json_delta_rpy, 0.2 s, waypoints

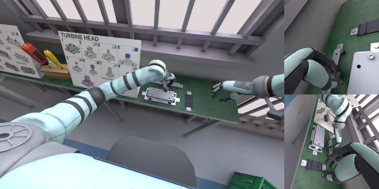R 400 -218 942, 0 0 -100, 50 86 0, 14, tips 13 27 105, 20 53 105, 6 53 105. L 514 -26 807, 0 0 -100, -77 64 0, 20, tips 12 -23 105, 20 -56 105, 5 -56 105. Base. Head 14 52. Camera 144 17 1323, 47 15 -87, 24 -97 -4

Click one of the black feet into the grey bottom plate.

{"right": {"position": {"x": 0.1, "y": 0.0, "z": 0.0}, "rotation": {"roll": -0.1, "pitch": 0.0, "yaw": 0.0}, "thumb": {"thumb_x": -0.2, "thumb_y": -0.2, "thumb_z": 0.0}, "index": {"index_x": 0.0, "index_y": 0.1, "index_z": 0.0}, "middle": {"middle_x": 0.0, "middle_y": 0.1, "middle_z": 0.0}}, "left": {"position": {"x": -0.2, "y": -0.1, "z": -8.6}, "rotation": {"roll": -0.1, "pitch": 0.0, "yaw": 0.0}, "grip": 0.26, "thumb": {"thumb_x": 0.0, "thumb_y": 0.3, "thumb_z": 0.1}, "index": {"index_x": 0.0, "index_y": -0.2, "index_z": 0.0}, "middle": {"middle_x": 0.0, "middle_y": -0.1, "middle_z": 0.1}}}
